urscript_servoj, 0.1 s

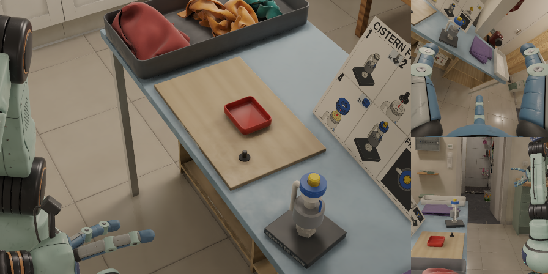R joints 112 6 121 72 102 -51, 98 -357 342, 95 -3 -31, 3 -98 19, 142, tips 0 -82 147, 71 41 147, -71 41 147. Torso joints 160. Base. Camera -9 -907 1131, 28 66 -70, 91 -40 -1
servoj([1.9583, 0.1077, 2.1130, 1.2574, 1.7765, -0.8967])
rq_move(0)
set_thumb([0.000, -0.082, 0.147])
set_index([0.071, 0.041, 0.147])
set_middle([-0.071, 0.041, 0.147])
set_torso([0.160])
set_base([0.000, 0.000, 0.0000])

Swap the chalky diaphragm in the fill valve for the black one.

servoj([1.9354, 0.0996, 2.1098, 1.2509, 1.7666, -0.8442])
set_thumb([0.000, -0.076, 0.147])
set_index([0.066, 0.038, 0.147])
set_middle([-0.066, 0.038, 0.147])
set_base([0.000, 0.000, -0.0001])
